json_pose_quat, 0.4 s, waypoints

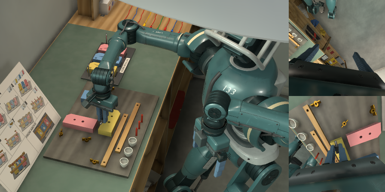R 462 -232 109, 0 1 -100, 64 -77 0, 13. L 323 263 345, 0 0 -100, 0 100 0, 110. Base. Camera 879 947 1336, -34 -67 -66, -91 42 4
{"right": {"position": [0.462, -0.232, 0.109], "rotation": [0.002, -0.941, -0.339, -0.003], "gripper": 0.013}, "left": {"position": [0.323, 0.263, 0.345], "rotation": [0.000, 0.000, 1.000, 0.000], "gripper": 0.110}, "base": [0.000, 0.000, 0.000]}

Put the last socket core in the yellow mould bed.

{"right": {"position": [0.404, -0.361, 0.118], "rotation": [0.000, -0.994, -0.114, 0.000], "gripper": 0.000}}
